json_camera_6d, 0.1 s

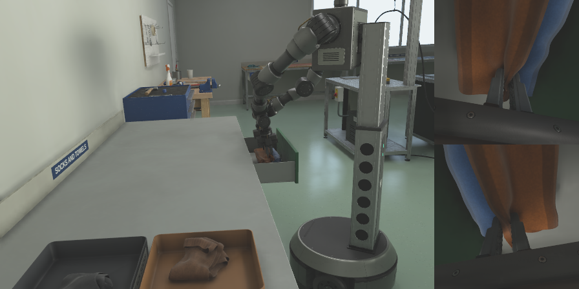R 299 18 2227, 22 94 27, -98 22 4, 14. L 303 64 2058, 22 94 26, 97 -22 -3, 10. Base. Camera 1321, -5 -96 -27
{"right": {"position": [0.299, 0.018, 2.227], "rotation": [0.020, 0.275, -0.961, -0.975, 0.218, 0.042], "gripper": 0.014}, "left": {"position": [0.303, 0.064, 2.058], "rotation": [-0.026, -0.264, 0.964, 0.975, -0.221, -0.034], "gripper": 0.010}, "base": [0.000, 0.000, 0.000]}

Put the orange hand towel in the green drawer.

{"right": {"position": [0.296, 0.010, 2.225], "rotation": [0.020, 0.272, -0.962, -0.957, 0.283, 0.060], "gripper": 0.007}, "left": {"position": [0.300, 0.057, 2.056], "rotation": [-0.018, -0.269, 0.963, 0.955, -0.288, -0.063], "gripper": 0.005}, "base": [0.000, 0.000, 0.000]}
